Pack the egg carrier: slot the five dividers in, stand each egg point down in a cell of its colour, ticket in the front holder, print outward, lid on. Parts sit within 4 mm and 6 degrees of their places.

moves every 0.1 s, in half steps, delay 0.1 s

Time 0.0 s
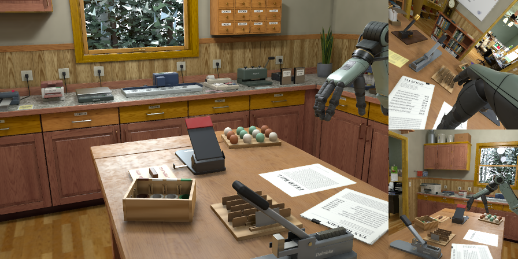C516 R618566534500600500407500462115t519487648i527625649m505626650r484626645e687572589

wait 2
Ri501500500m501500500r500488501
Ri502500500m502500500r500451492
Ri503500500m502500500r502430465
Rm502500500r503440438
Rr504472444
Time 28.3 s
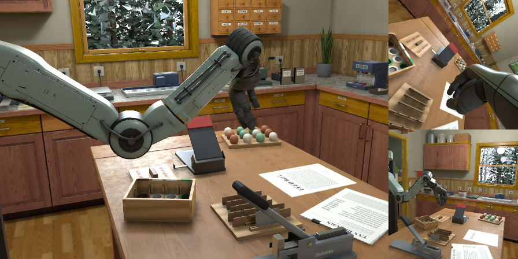C516 R543567513530595505484500599008t519543649i531569650m508570650r487549580e467560466

hold
hold
hold
hold
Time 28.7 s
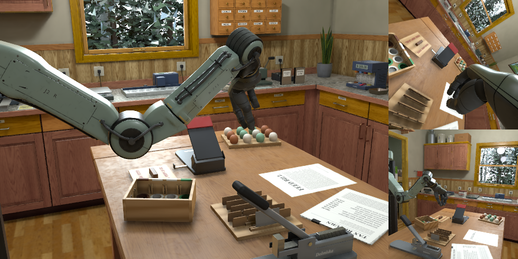C516 R543567514530595505483500599008t519543649i531569650m508570650r487549580e467560466

R511522478500496500500
R523546455500494500500
R523572455500492500500
R515588468500492500500
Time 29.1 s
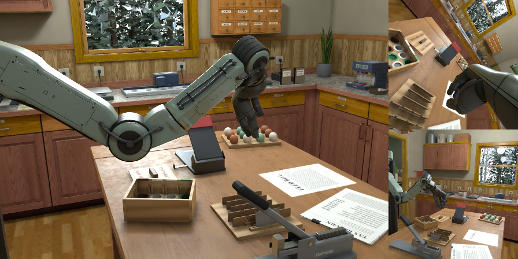C516 R546574508530595506480500598008t519543649i531569650m508570650r487549580e467561463

R508596480500492500500
R505596489499490498500
R503596493499490498500
R503594493499492498500
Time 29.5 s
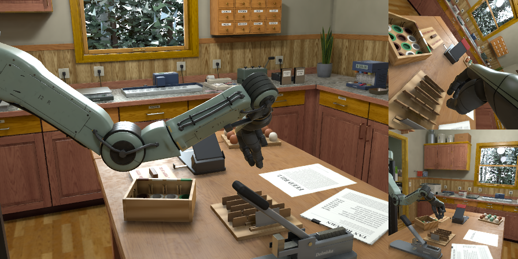C516 R548595504529595508473500596008t519543649i531569650m508570650r487549580e464566460

R501584494500494500500
R501568497500494500500
R500548500
R500532500499496498500
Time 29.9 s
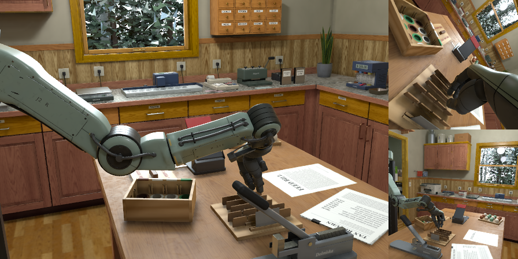C516 R548613503529595510468500595008t519543649i531569650m508570650r487549580e462568459

R500516500
hold
hold
hold
R499522498
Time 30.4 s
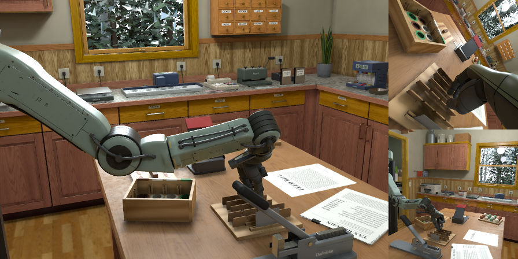C516 R548616503529595510467501594008t519543649i531569650m508570650r487549580e462568459

R499544498500502500500
R499548498
R500542500
R500536500
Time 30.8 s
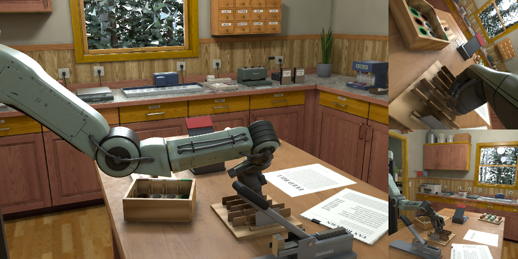C516 R548623503529595509468501595008t519543649i531569650m508570650r487549580e461569459

R500530500
R499516498
R499508498
Rt500504500i500496500m500497501
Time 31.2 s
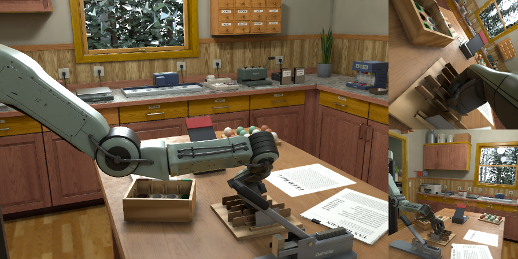C516 R548628503530595510468500595007t519543649i531569650m508569649r487549580e461569459

Rt500506500i500495500m501496501
Rt500506500i500494500m501496500
hold
Rt501505498i499498499m500498499r500500499
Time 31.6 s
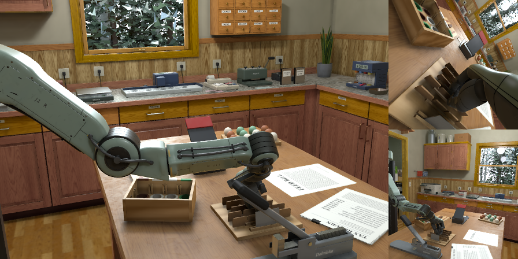C516 R548628503530595510468500595000t519546649i531566650m508566650r487549580e461569459

Rt501509496i499497498m499497498r500500496
Rt501512495i499495497m499495497
Rr500500496
Rr500500497
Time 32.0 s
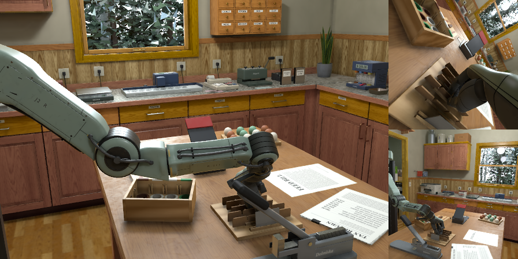C516 R548628503530595510468500595000t519548648i531565650m508565649r487549577e461569459

R499492498r500500497
R499464498r500500497
R500436500t501509498i499495499m500496499r500500497
R498426501t501507498i499496499m500497499r500501497
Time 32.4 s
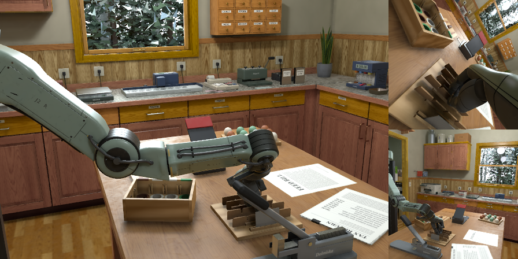C516 R548625503529595510468500595000t519548648i531565650m508565649r487549573e461569459

R482436505500504500500t501509498m500496499r500501497
R459458514500508500500t501510497i499495498m500495498r500501497
R440474522500510500500t502511496
R426482526500512500500r499501498
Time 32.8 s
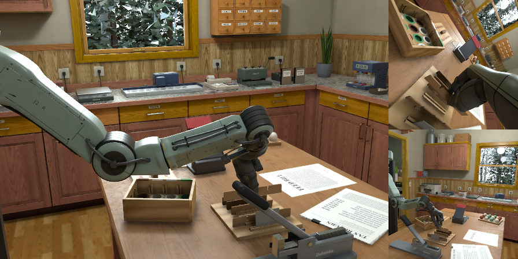C516 R544612504530595509471501596000t519548649i531565650m508565650r487550569e457573459

R417488530501512502500r499502499
R408494532501514502500
R403496535501514502500
R400500535501514502500
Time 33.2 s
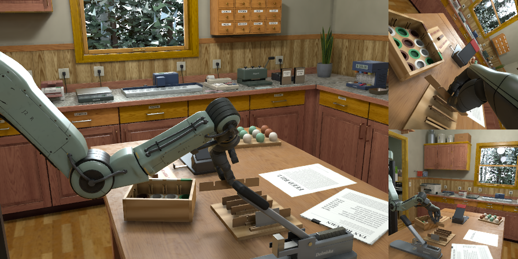C516 R526609510531595506480500598000t520548648i531565650m509565650r486552568e441584461

R400502535501514502500
R400502535498516501500
R400502535498516501500
R400504535501514502500
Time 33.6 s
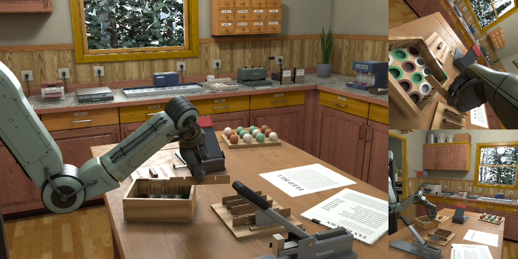C516 R504608518531595502492500600000t520548648i531565650m509565650r486552568e423594462

R403508535501514502500
R412512531501514502500
R428516525501510502500
R452514516501506502500
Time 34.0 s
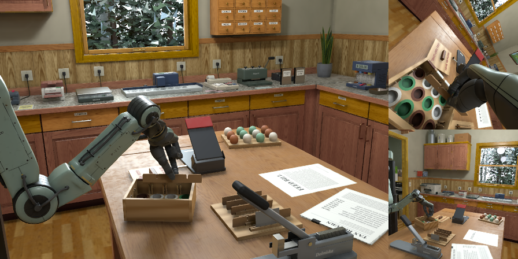C516 R483610525531595499503500600000t520548648i531565650m509565650r486552568e405599459

R480508506
R498504501500500500500t501509497
Rt501507498i499496499m499496498
R500500500
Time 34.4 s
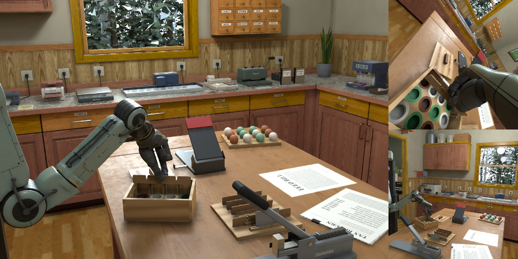C516 R477612527531595498506500600000t520548648i531565650m509565650r486552568e400599457

R497498499503502501500
R496496501504504499500
R498500501506504501500
R502506499503502505500
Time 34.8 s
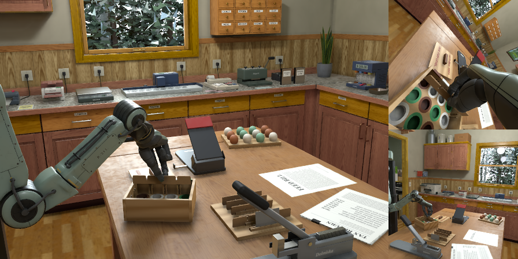C516 R476612527531595499508499600000t520547649i531565650m508565650r486552568e399600457

R506510498500500507500
R510508500
R507506500500500500500
R500504500499500496500
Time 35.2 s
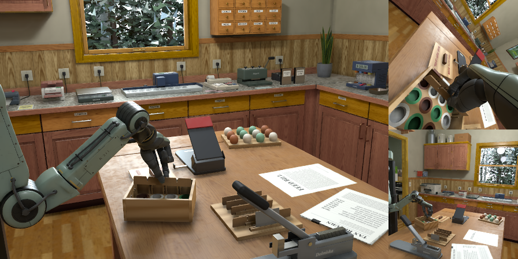C516 R477613527527596500509498600000t520547649i531564650m508565650r486552568e400599457

R497506499500500493500
R497506499500500493500
R497508499501500494500
R496514501499500496500
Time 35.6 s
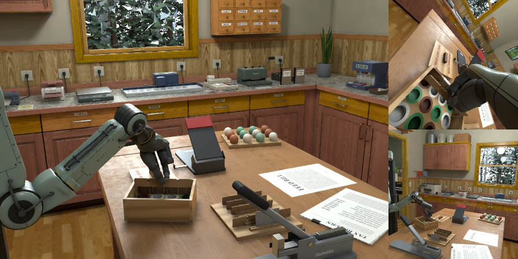C516 R478614527531595500509497600000t520547649i531565650m508565650r486552568e398600456

R496514501499500496500
hold
hold
hold
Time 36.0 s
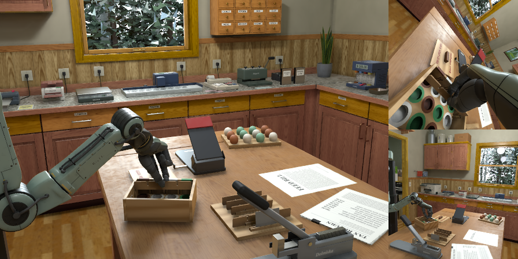C516 R477617527534594500509497600000t519547649i531564650m508565650r486552568e395600454

R503514501498500501500
R503528501496502501500
R503530501
R500524500
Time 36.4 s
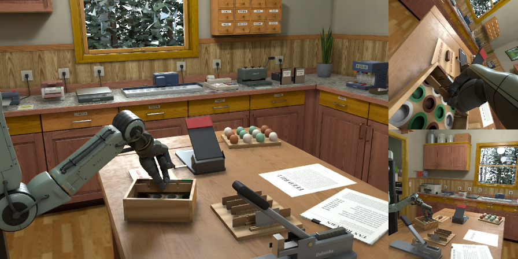C516 R477620527534594498509499600000t520547649i531564650m508565650r486552568e395600454

R500520500
R500520500
R500512500
hold
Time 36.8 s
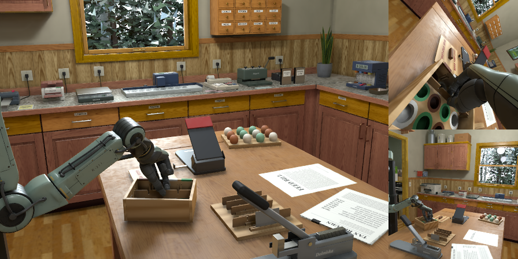C516 R477625527534594497509499600000t520547649i531564650m508565650r486552568e393600453

R500500500
hold
Rt501506498i499497499m500498499
Rt500502500i500499500m500499500
R501500497t500499500i500501500m500501500
R499500496
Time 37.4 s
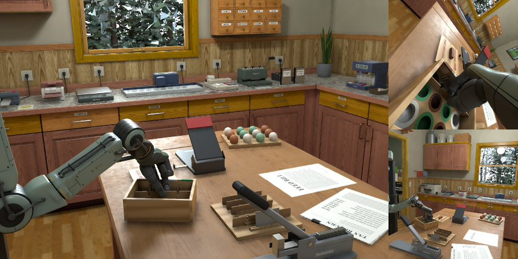C516 R477625527534594498509499600000t519546649i531565650m508565650r486552568e393600453

R501494497t500499500i500501500m500501500
R500470500t500499500i500501500m500501500
R501442502500502500500
R509436499499516503500t500497500i500503500m500502500
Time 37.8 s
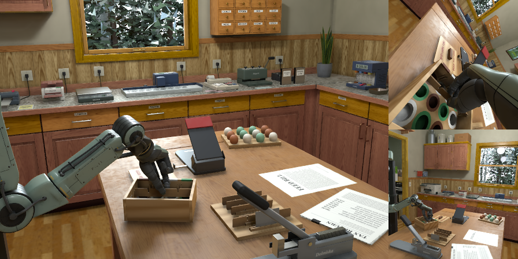C516 R477621527534594498510499600002t519545649i531566650m508567650r486552568e394600454

R519448492501530504500m500502500r500498505
R531466486502544506500r501497508
R541480479502554506500m500501500r501497508
R545488474503556508500r500499506
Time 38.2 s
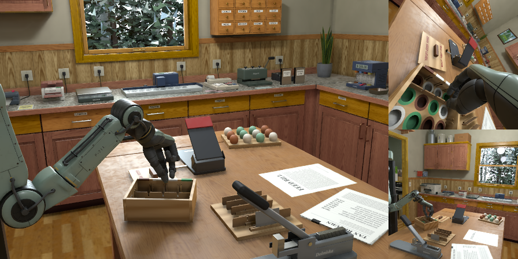C516 R482611524529595490535499594007t519543649i531569650m508569650r486549574e399600457

R547492473503556508500r500500504
R547494473503556505500r500500503
R547496473502556503500
R547498473503556505500
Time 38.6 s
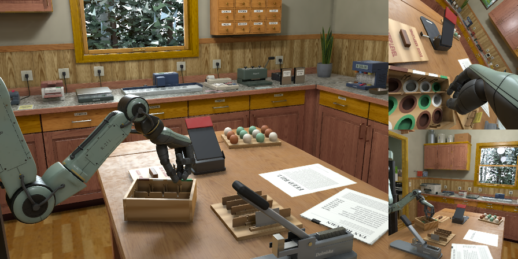C516 R492609518517597483571499570008t519543649i531569650m508569650r487549579e404599461

R548496472505556504500
R547498470504556502500
R547500470504556502500
R547500470506556501500
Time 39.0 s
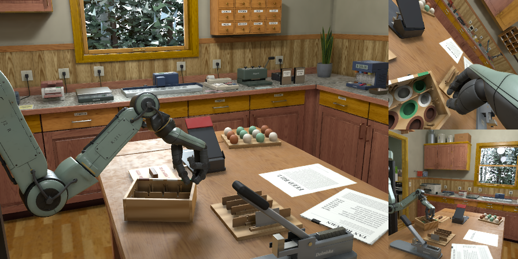C516 R502609512506598482594500534008t519543649i531569650m508569650r487548579e410597465

R547500470506556501500
R546500471506556501500
R546500471506556498500
R546502471506556498500
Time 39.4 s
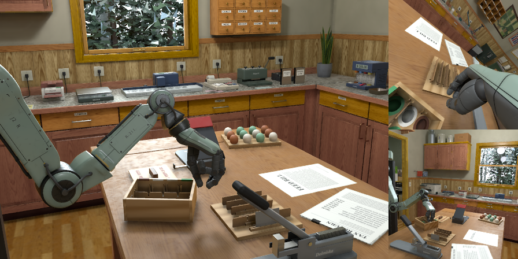C516 R512609505498599486600501492008t519543649i531569650m508569650r487548579e419594470

R545502469506556498500
R545504469505556497500
R545504469505556497500
R545506469505556497500
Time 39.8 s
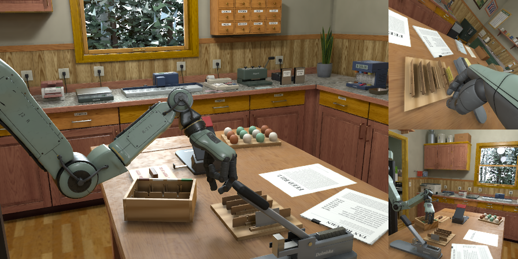C516 R522610499495600493587501451008t519543649i531569650m508569650r487548579e428589474

R545508469504556495500
R541512472504556495500
R540516473504556495500
R533524477503554493500
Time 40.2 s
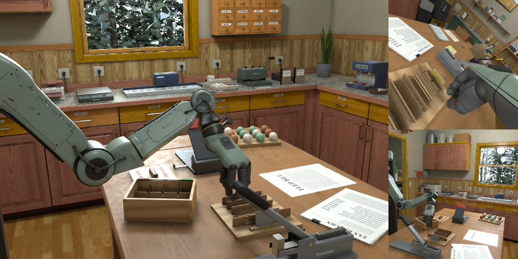C516 R531612493496600499558501419008t519543649i531569650m508569650r487548579e439582477

R524528481503548493500
R512520489501530494500
hold
hold
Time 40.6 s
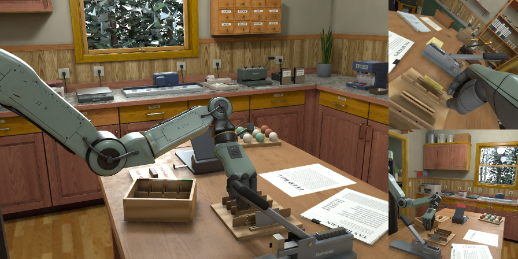C516 R536617490500600501532501405008t519543649i531569650m508569650r487548579e446576479

hold
R498520501
R497540499501498502500
R497542499
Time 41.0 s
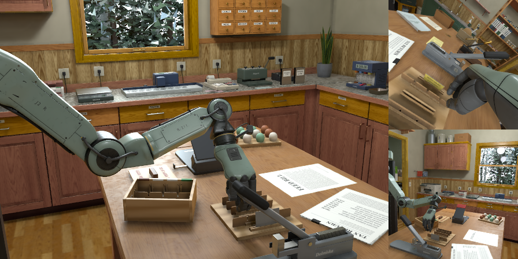C516 R536620490500600501533501406008t519543649i531569650m508569650r487548579e446577479

R497534499
R498530501
R500528500
R500516500
